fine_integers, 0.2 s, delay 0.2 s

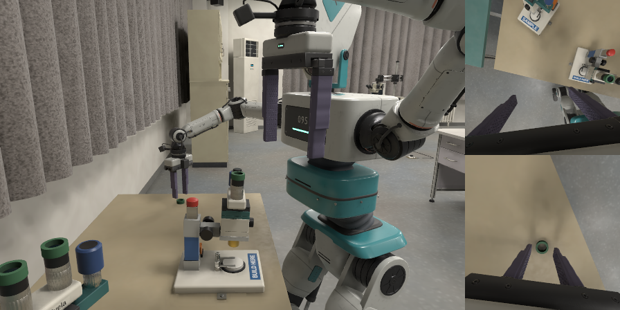R 391 -546 785, 0 0 -100, -83 -56 0, 53. L 401 330 1178, 0 0 -100, 0 -100 0, 128. Base. Camera 694 785 1284, -37 -90 -24, -92 38 0
39118,-54609,78485,-27697,14778,53,5342,40053,33023,117794,31414,22,13,12800,0,0,0

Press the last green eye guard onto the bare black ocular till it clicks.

39127,-54474,77633,-27701,14792,23,5342,40050,33027,117783,31415,22,9,12800,2,-3,-1
